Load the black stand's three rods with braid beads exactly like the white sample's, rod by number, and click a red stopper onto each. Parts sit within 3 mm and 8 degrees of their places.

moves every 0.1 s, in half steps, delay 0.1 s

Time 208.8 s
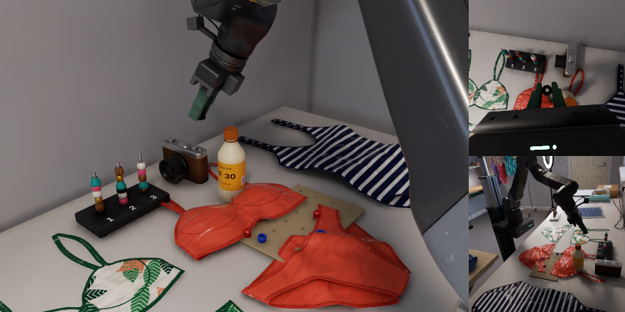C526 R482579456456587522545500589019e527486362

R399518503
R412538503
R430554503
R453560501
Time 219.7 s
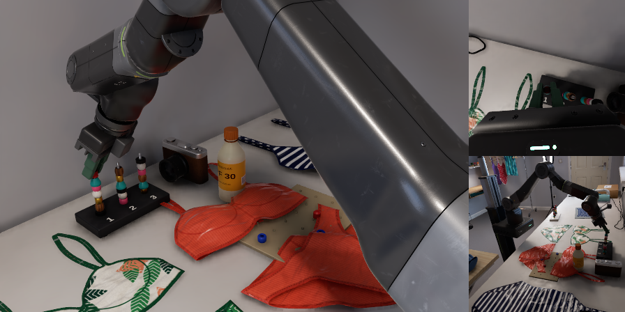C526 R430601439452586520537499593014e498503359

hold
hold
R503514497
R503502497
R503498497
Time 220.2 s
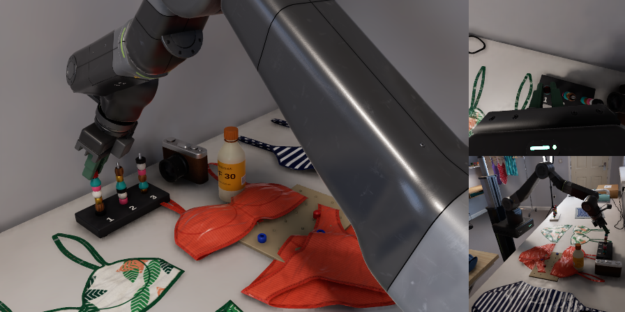C526 R430602439452586519537500593014e498503359

R503496497
hold
hold
hold
R502496499500500500510
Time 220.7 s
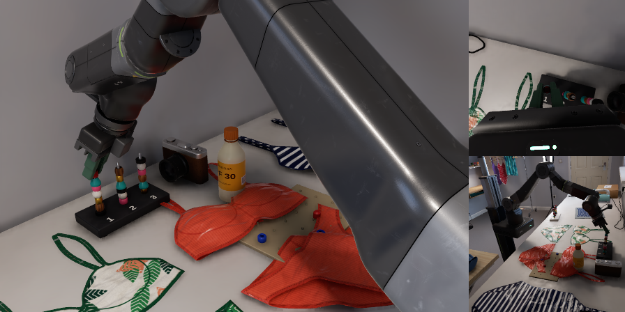C526 R430602439454587519537500593014e498502359

R502496499500500500508
hold
hold
hold
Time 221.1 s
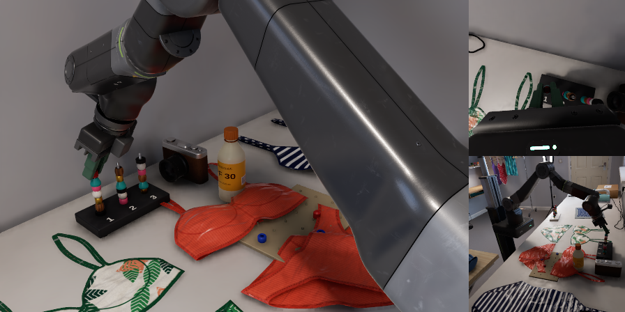C526 R430602439454587519537500593015e498502359

hold
hold
hold
hold
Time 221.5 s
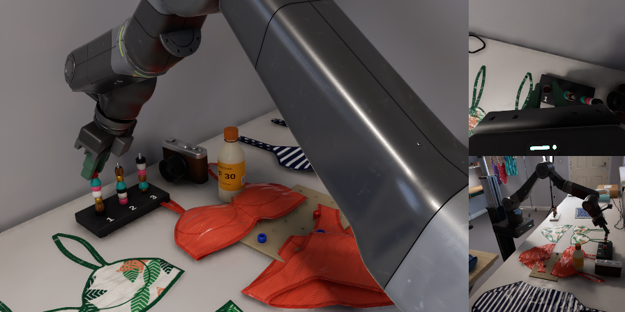C526 R430601439454587519537500593022e498502359

R500498497
hold
hold
hold
R507474499
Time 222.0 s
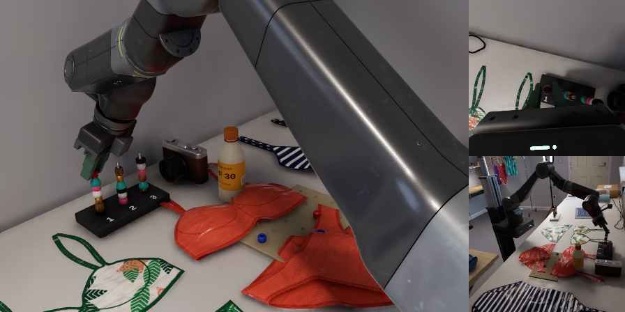C526 R430601439454587519537500593022e498502359

R516452500
R544456499500498500500
R572480498500494500500
R594500500500494500500
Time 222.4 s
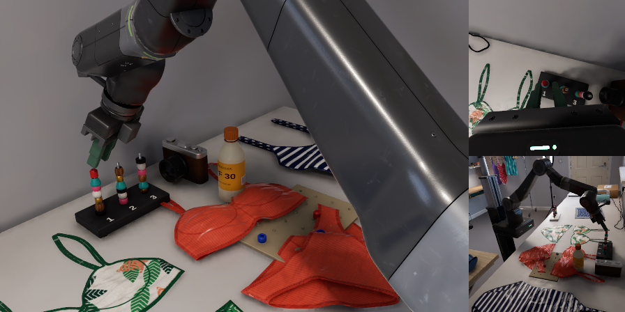C526 R437594439454587518536500593022e502497357

R606514500500494500500
R611520499500492500500
R612520500500492500500
R609520500499492498500
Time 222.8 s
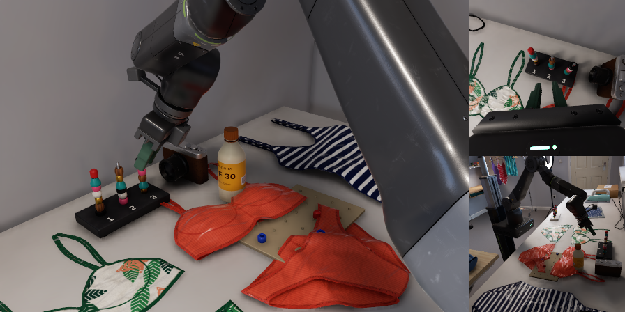C526 R459597439452586516531499595022e513491359

R609520500499492498500
R611522499500492500500
R611522499500492500500
R609520500499492498500
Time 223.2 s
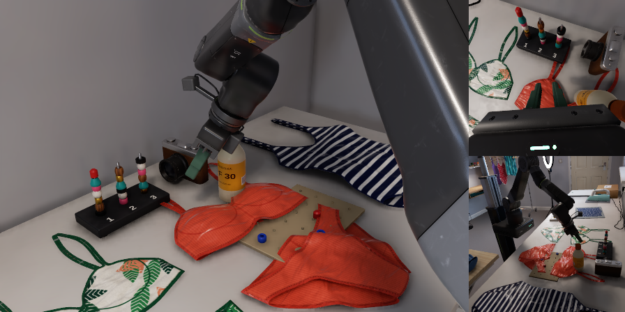C526 R483602439451586513525500597022e525488363

R609520500499490498500
R609520497500490500500
R609520497500492500500
R608520499500494500500
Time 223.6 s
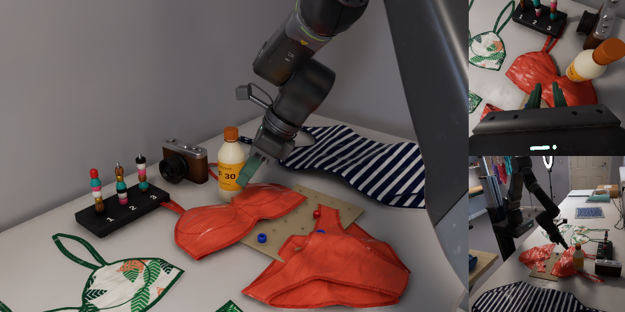C526 R506607439451586510519500598022e537488368

R608522499499492498500
R605522498
R598524499500494500500
R578526498
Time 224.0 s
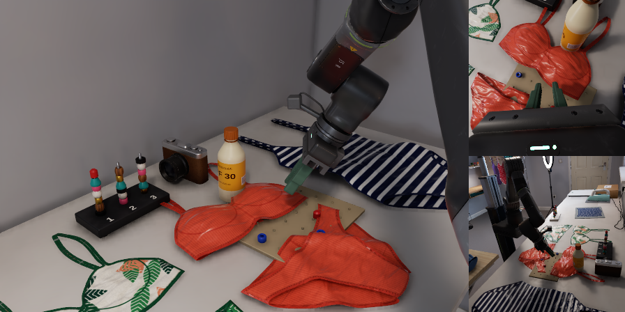C526 R529612440450587507514500599022e549491372

R558528500502496499500
R533526498
R516520497
R503510497
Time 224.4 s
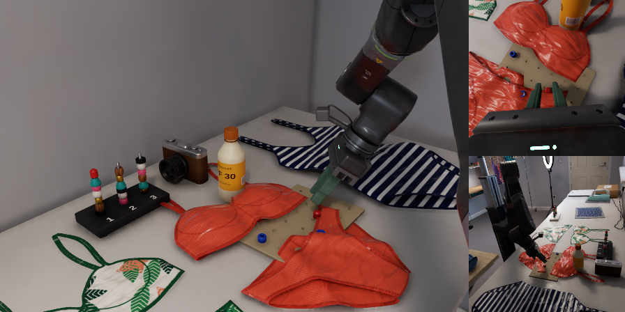C526 R540618440450587506511500599022e557495376

R500502497
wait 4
R499498498
hold
R497496497
hold
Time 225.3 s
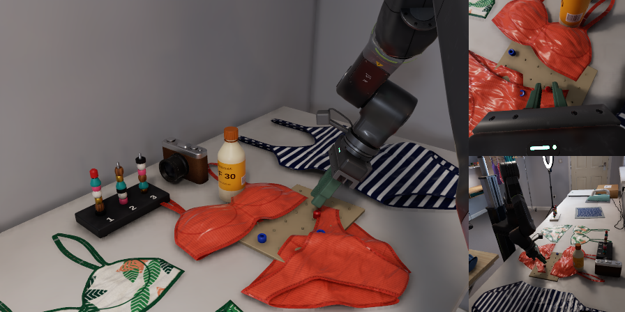C526 R540619440450587506512500599022e557496377

R499498498
hold
R502508499
R502524499
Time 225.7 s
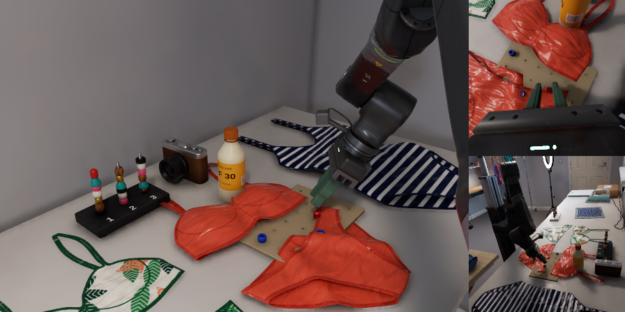C526 R540619440450587506512500599022e557496377

R500534500
R500530500
R500520497
R500512497
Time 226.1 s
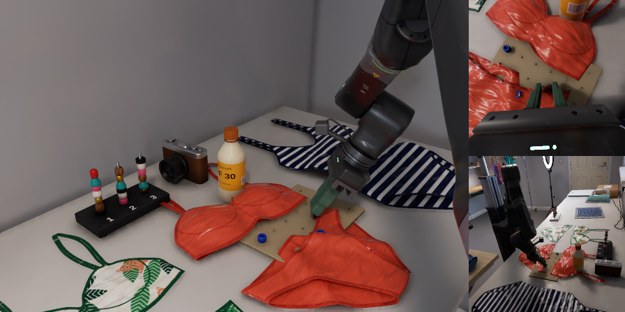C526 R540625440451587506511500599022e557500380

R500506497
hold
hold
R500498497500500500478
hold
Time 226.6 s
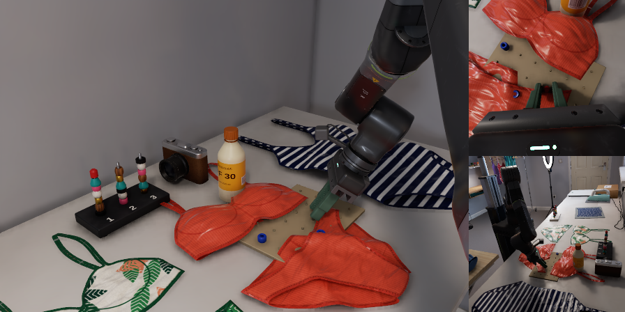C526 R540627440450587506512500599022e557501381

hold
R499498498
hold
hold
hold
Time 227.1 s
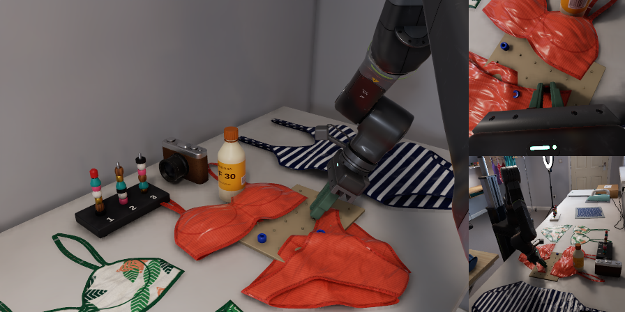C526 R540627440450587506512500599014e557501381

hold
R500472497
R495444497
R477422499
R456418501
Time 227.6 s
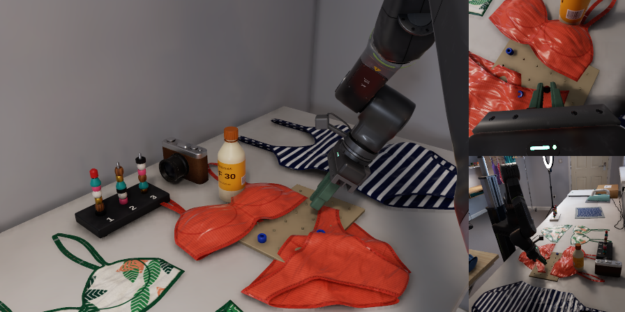C526 R540621440450587506512500599014e557497378

R432428504
R415446506
R403462508
R399470506
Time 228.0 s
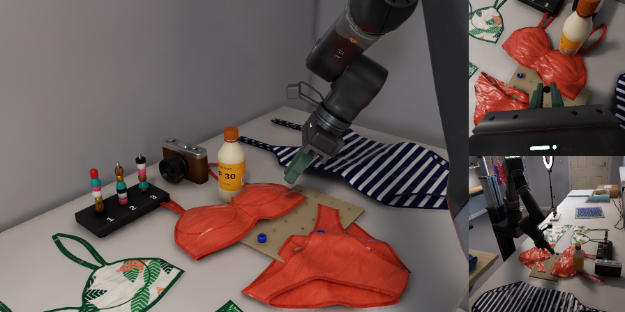C526 R524606441451587506511500599014e549489371

R397472507
R397472507
R399474506
R399474506
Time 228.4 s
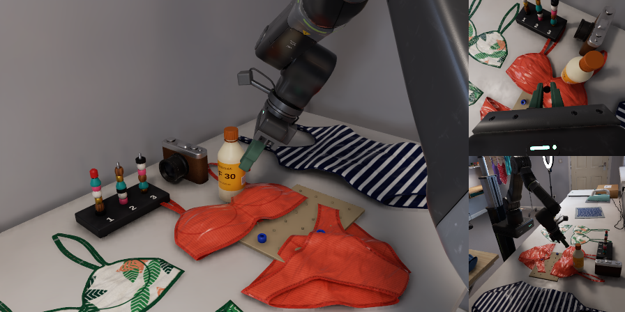C526 R502600443451587506512500599014e538489368

R399474506
R398474505
R397474507
R397474507
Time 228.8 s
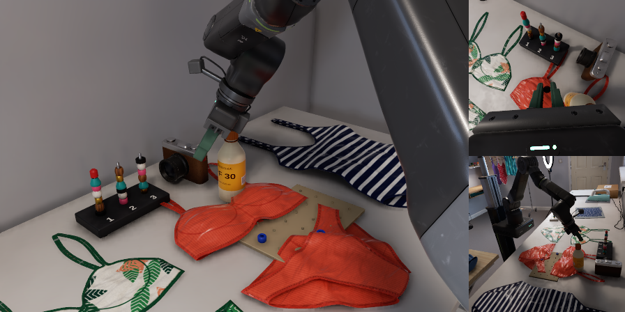C526 R480595445451587506511500599014e527490366

R399474506
R399478506
R403488508
R412502506
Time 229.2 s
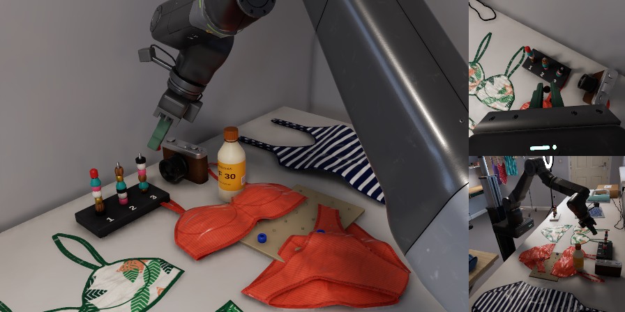C526 R458590447451587506511500599014e517495365

R430514503
R449524502
R470524502
R484516500
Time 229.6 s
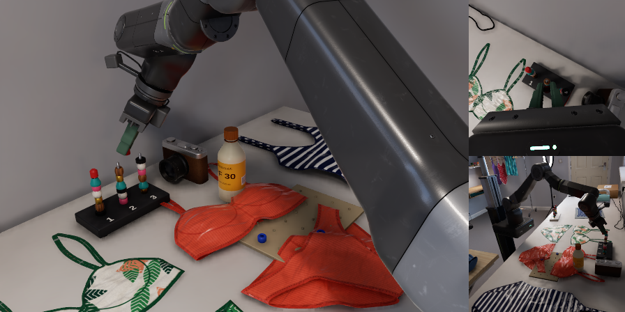C526 R445594448451587506511500599014e508503367

R496506498
hold
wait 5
R503500500
hold
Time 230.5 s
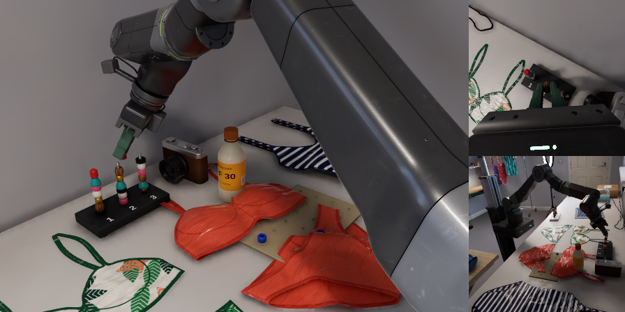C526 R443596448450587506512500599014e506505367

R502498499
hold
R499498496
R489500496
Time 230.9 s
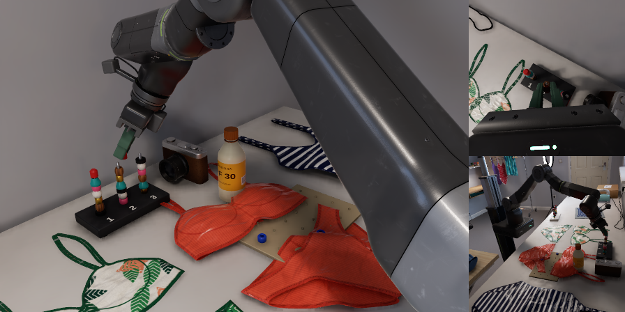C526 R443596449450587506512500599014e507505368

R480502499
R483506499
R493508498
R499508498
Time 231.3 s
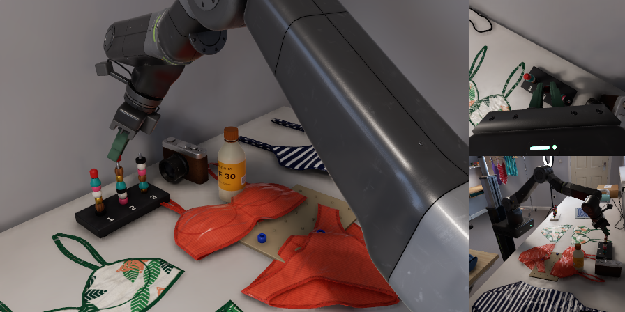C526 R440597449451587506511500599014e505507368

R500510497
R500518497
R500526497
R500530497
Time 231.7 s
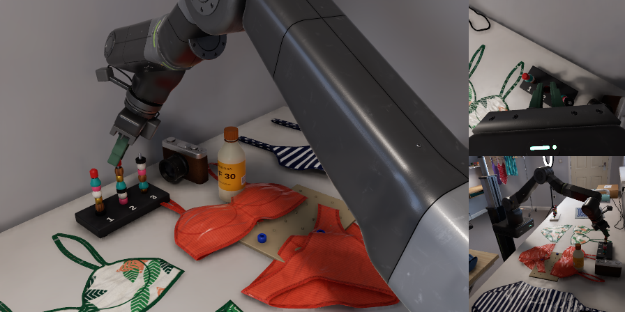C526 R439601449450587506512500599014e504508368

R500532497
R500534497
hold
hold
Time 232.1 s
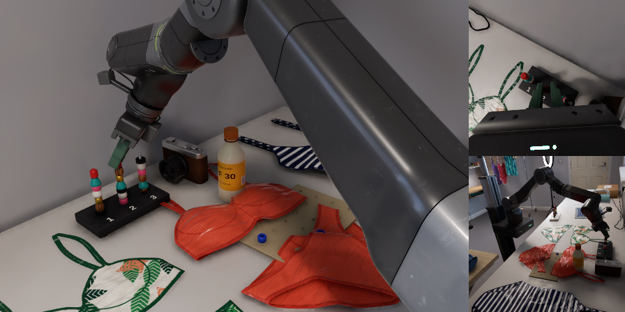C526 R439601449449586507512499599014e504510369

R502514496
R502500496
R502496496
R502494496
hold
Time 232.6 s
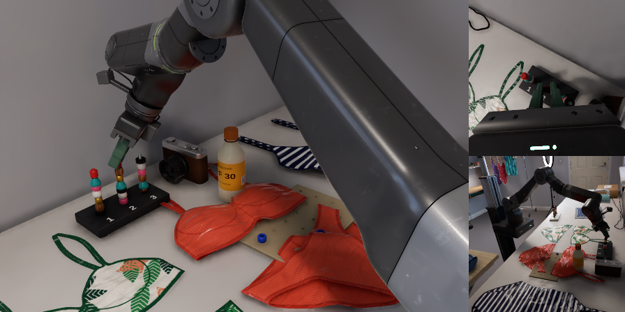C526 R439601449450587506512500599014e504509369

hold
hold
hold
hold
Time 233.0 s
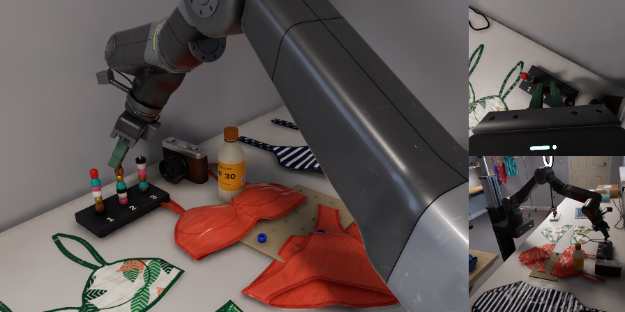C526 R439601449450587506512500599014e504509368

hold
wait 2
R500494497500500500510
R500494497500500500508
hold
